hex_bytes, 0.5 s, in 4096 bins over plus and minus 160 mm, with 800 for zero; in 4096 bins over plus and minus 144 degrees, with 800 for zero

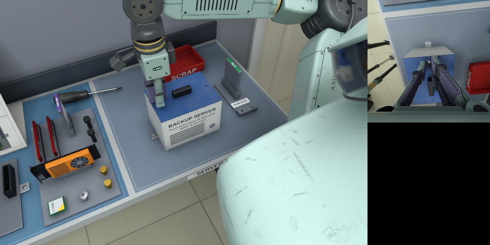R -81 478 481, 1 100 0, -33 0 94, 11. Camera 611, -3 77 64, 100 4 0

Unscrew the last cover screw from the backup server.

81682080D7F980367AFFF
